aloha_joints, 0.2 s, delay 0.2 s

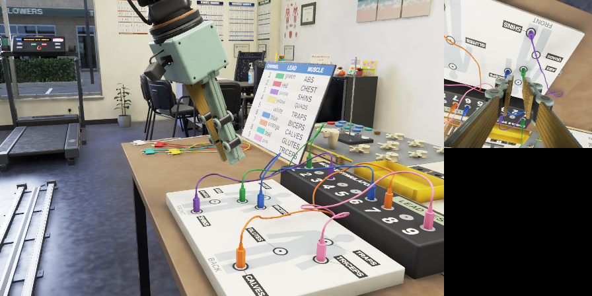R joints 42 43 111 61 21 -108, 706 -464 930, 41 6 -91, -17 99 -1, 21. Torso joints 164. Base. Camera 454 -1122 1117, 33 91 -25, 94 -34 0
[0.731, 0.746, 1.930, 1.060, 0.370, -1.888, 0.12, 0.164, 0.000, 0.000, 0.000]

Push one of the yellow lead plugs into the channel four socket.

[0.588, 0.709, 1.943, 0.497, 0.358, -1.221, 0.12, 0.164, 0.000, 0.000, 0.000]
